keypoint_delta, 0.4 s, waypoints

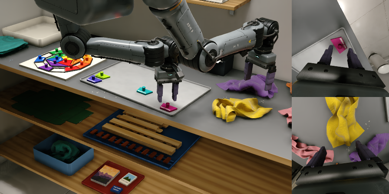R 434 644 1375, 0 100 0, -54 0 84, 94. L 94 716 1372, -1 100 0, -97 0 -23, 47. Base. Camera 768, 1 46 89, 100 -2 0

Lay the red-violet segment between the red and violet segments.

R500500501 L503503498501501498500501500 B500500500
